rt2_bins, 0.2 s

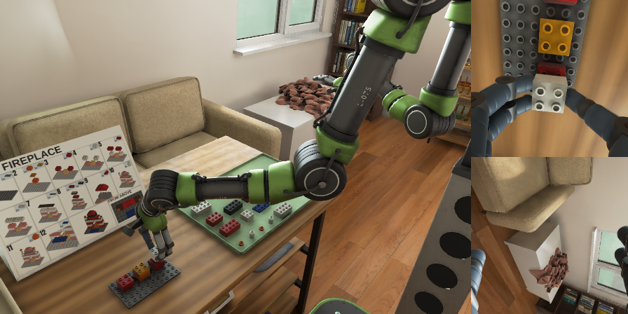R 538 -409 270, 83 -23 -50, 51 -4 86, 126, tips 0 -75 146, 12 74 147, -12 74 147. L 465 484 58, -6 0 -100, 100 2 -6, 25, tips 0 21 144, 12 -21 146, -12 -22 146. Base. Camera -146 858 751, 58 -64 -50, -72 -69 4

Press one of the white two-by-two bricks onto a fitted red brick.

0 128 128 128 128 128 128 0 128 128 128 128 128 128 128 128 128 128 129 127 129 128 128 234 128 128 128 128 128 128 128 128 128 128 128 128
